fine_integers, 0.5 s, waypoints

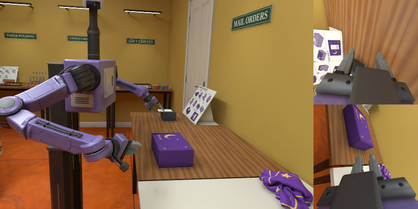R 325 -354 954, 54 80 -26, 43 1 90, 20. L 383 516 899, 66 6 -75, -74 -8 -67, 56. Base. Camera 440 -1245 1306, -5 98 -19, 100 5 4
32471,-35371,95426,10965,21186,18074,1951,38339,51613,89938,-18760,16959,-6583,5613,0,0,0

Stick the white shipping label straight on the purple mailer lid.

32479,-35375,95412,10997,21159,18101,1951,32118,68924,91952,-16983,14078,-8124,5613,3,0,-1
